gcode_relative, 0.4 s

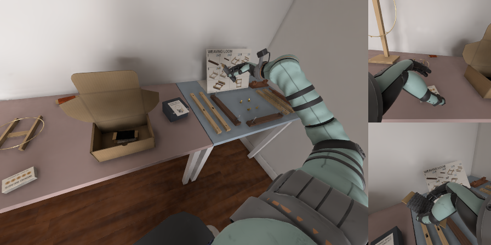R 498 -549 297, 67 47 -58, 57 -82 1, 45, tips 14 10 105, 17 68 106, 3 68 105. L 519 333 134, 16 -78 -61, -99 -13 -10, 66, tips 12 0 105, 18 -79 106, 3 -78 105. Base. Camera 174 -49 531, 52 -44 -73, -54 -83 11

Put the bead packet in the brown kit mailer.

T1 G91 G1 X-0.3 Y-0.5 Z0.7 A0.0 B0.0 C0.0 S30.5
T2 G91 G1 X44.3 Y10.4 Z-41.3 A0.0 B0.0 C0.0 S74.4
T2 M100 (thumb) 0.0 1.0 0.0
T2 M100 (index) 0.0 -1.0 0.0
T2 M100 (middle) 0.0 -1.0 0.0
